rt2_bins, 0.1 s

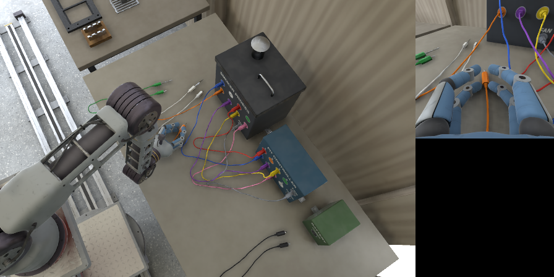R 639 211 27, 85 40 -35, 43 -90 1, 12, tips 19 -14 147, 18 14 147, -18 14 147, -18 -14 146. Base. Camera 538 -224 1175, 15 29 -95, 88 -47 0

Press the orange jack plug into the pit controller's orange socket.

0 128 128 128 128 128 128 250 128 130 128 128 126 128 128 126 128 128 129 128 128 128 128
